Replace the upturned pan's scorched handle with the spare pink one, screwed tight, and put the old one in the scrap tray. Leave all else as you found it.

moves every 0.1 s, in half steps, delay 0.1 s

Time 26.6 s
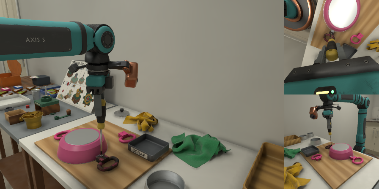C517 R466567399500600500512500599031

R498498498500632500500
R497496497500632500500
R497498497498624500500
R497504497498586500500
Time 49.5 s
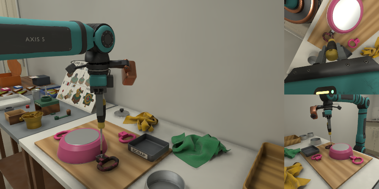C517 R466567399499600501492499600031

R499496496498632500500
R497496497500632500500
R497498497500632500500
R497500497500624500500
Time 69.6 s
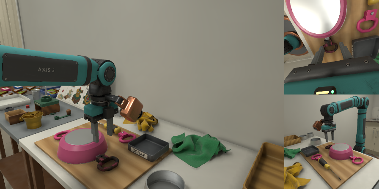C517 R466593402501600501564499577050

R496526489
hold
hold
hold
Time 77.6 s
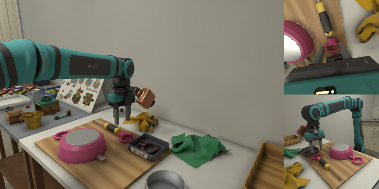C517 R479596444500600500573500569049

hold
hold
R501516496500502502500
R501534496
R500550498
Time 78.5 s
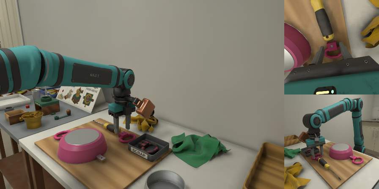C517 R479607443499600499573501568049

hold
hold
R498496498500500500496
hold
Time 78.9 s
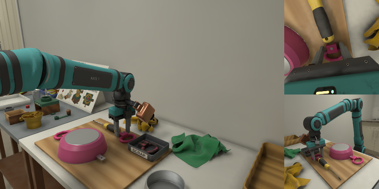C517 R479610444499600500573501568049

R498498498500500500496
hold
R500498498500500500496
hold
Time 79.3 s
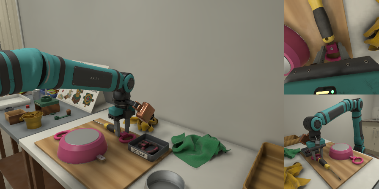C517 R479610443499600499573501568041

R500496498502500500496
hold
R499498496500500500496
hold
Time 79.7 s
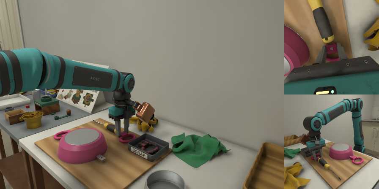C517 R479610444499600500573501568033

hold
hold
R500498498500500500496
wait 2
R500480498502500498500
R498456498
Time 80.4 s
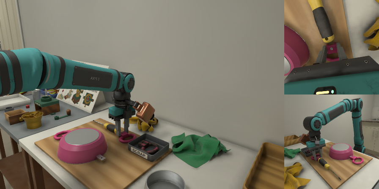C517 R479610444499600500573501568032

R499424496
R495408487500498500500
R488418463500496500500
R478444434500494500500
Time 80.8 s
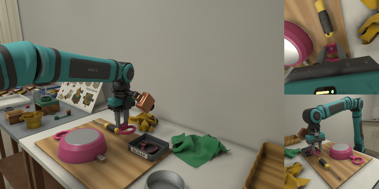C517 R479598443500600500573500569032

R470470405500494500500
R465486390500492500500
R463494381500492500500
R461498381500492500500
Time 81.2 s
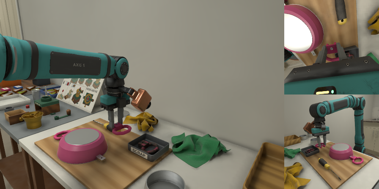C517 R474592426500600501570500572032

R461498381498492500500
R462500385498492500500
R470516405
R478534432500496500500
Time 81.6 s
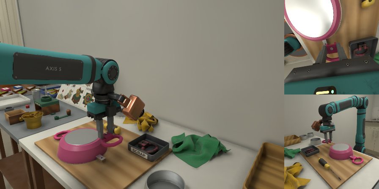C517 R467593406500600501566500575032

R490548463
R495546485500498500500
R497530495
hold
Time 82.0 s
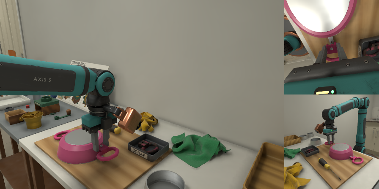C517 R465601399500600500565500576032

hold
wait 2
R500500500
R500504500500498500500
R500508498
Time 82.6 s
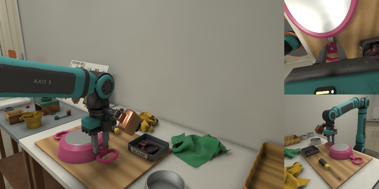C517 R465602399500600500565500576032

R500510498498496500500
R500512498
R500512498500496500500
R500512498
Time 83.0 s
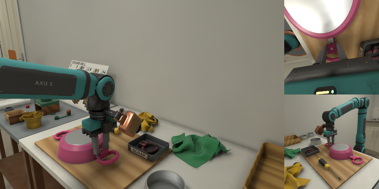C517 R465604399500600500563500577032

R498512498
R498512500
R498512500
R498510500
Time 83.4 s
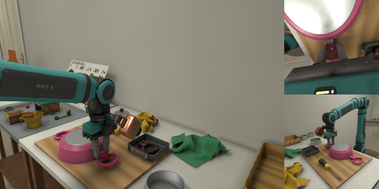C517 R465607399500600500563500578032

R498508500
R498508500
R498508500
hold
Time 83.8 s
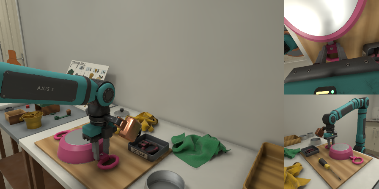C517 R465609399500600500563500578032

R498502498500500500514
hold
hold
hold
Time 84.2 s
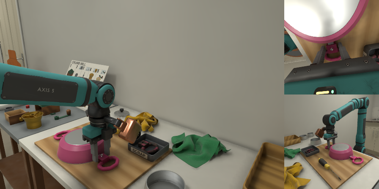C517 R465610399500600500563500578046

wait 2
R498478498
R500454500
R500424502500500498500
R500410510500500498503
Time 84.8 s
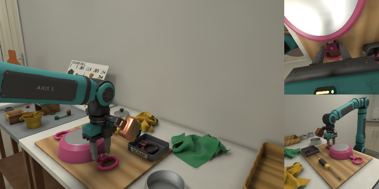C517 R465607399500600500563500578046

R502420535
R508446565500502500500
R512474597
R514490614500502502503
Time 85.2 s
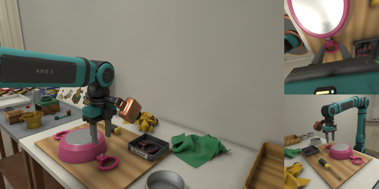C517 R465593405501600500563499578049

R513496619500502500500
R512498621
R512498621
R513498619502502500504
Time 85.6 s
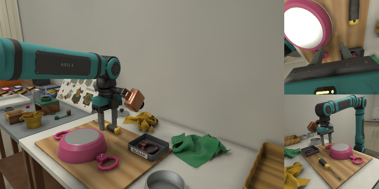C517 R468592426501600499564500577052

R514500616
R511500607
R508510575
R506518540
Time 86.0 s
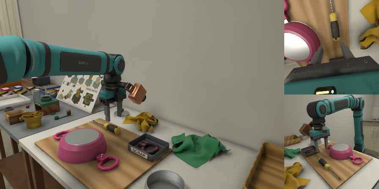C517 R470592447501600499565500576056

R501516513
hold
R500500498500502500500
hold
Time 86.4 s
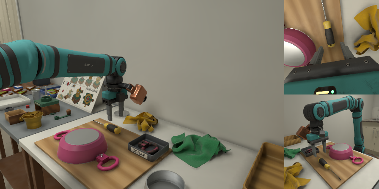C517 R471595453500600500565500576056

hold
R497516495500502500500
R495534493500504500500
R496550491
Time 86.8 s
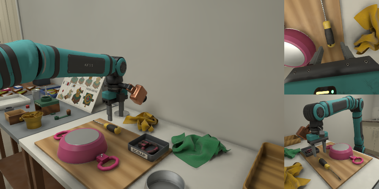C517 R471596453500600500565500576056

R497550493502504500500
R497548493
R499544496
R499538496
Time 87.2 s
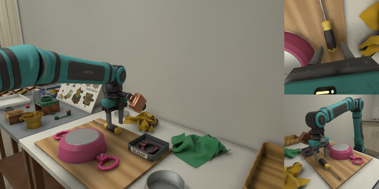C517 R470605452500600500567500574056

R500534498
R500520498
hold
hold
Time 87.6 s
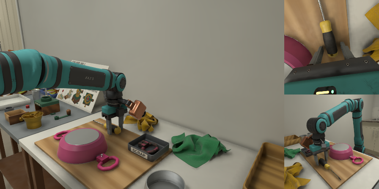C517 R470612452500600500567500574056

R498496498500500500497
R498498498
R498498498500500500497
hold
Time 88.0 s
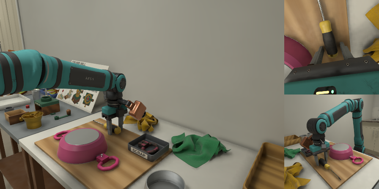C517 R470612452500600500567500574053

R498498498500500500497
hold
R500498498500500500497
hold
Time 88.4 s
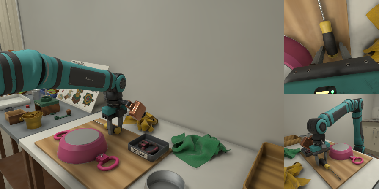C517 R470612452500600500567500574047

R501496496500500500497
hold
R498496498500500500497
hold
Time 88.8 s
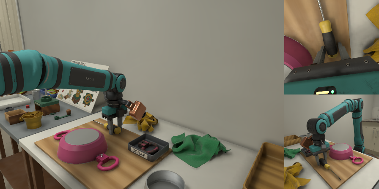C517 R470612452500600500567500574041

R498498498500500500497
hold
R500498498500500500497
R500496498
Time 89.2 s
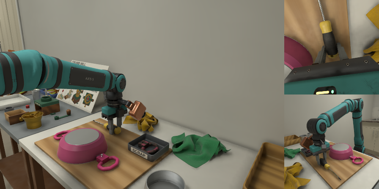C517 R470612452500600500567500574035

R500496498502500500497
hold
hold
R498498498500500500500
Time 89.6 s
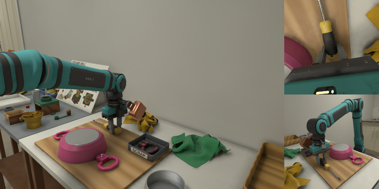C517 R470612452500600500567500574033

hold
hold
hold
R500482498495498495500
R500466498488496487500
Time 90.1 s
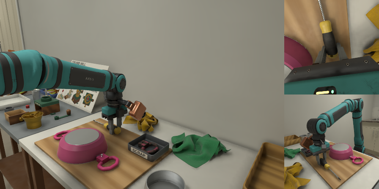C517 R470612452500600500567500574033

R498442498482494478500
R498426498477492473500
R499422496472492467500
R500424498471492465500
